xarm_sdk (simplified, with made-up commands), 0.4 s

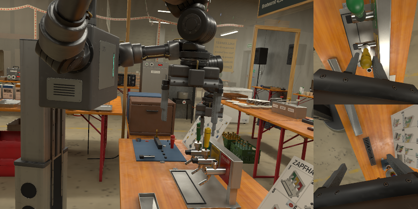R 437 -361 1170, 0 0 -100, 99 17 0, 110. L 540 136 1016, 0 0 -100, 99 -14 0, 35. Base. Camera 409 -988 1287, -8 99 -15, 99 9 7
right.set_servo_cartesian([436.7, -360.6, 1169.8, -180.0, -0.2, 99.8])
right.set_gripper_position(850)
left.set_servo_cartesian([540.0, 136.3, 1015.8, 179.9, 0.0, 82.1])
left.set_gripper_position(274)
base.move(0.0, 0.0, 0.0)

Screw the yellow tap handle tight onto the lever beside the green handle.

right.set_servo_cartesian([436.7, -360.5, 1169.6, -180.0, -0.2, 99.8])
left.set_servo_cartesian([540.4, 136.1, 1016.6, 179.8, -0.1, 138.4])
base.move(0.0, 0.1, 0.0)
